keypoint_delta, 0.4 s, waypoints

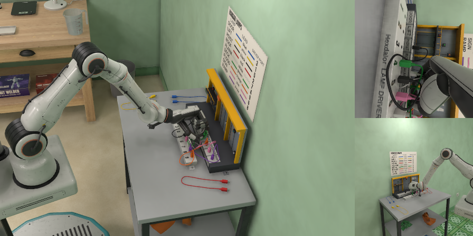R 179 1178 1246, 71 54 -45, 61 -15 78, 0, tips 23 52 154, 26 79 157, 9 64 89, -14 61 79, -31 60 72. Base. Camera 2033, 3 65 76, 100 -4 0

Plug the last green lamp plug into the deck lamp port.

R499511497499499499505497505t505520490i505479488m500499501r499500500l501500500 B500500500
